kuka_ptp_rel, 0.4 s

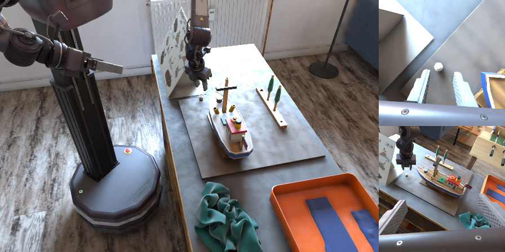R joints -15 64 27 133 -64 20 -136, 406 -177 483, 34 79 -52, 94 -21 28, 110. L joints 75 46 -125 95 -56 -25 47, 378 318 102, 1 26 -97, 100 -6 0, 36. Torso joints 926. Base. Camera 1011 -621 945, -43 58 -69, 81 59 -1

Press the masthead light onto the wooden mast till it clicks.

L: PTP_REL {A1 -4.50, A2 -1.01, A3 0.29, A4 -5.06, A5 5.28, A6 1.86, A7 -1.09}
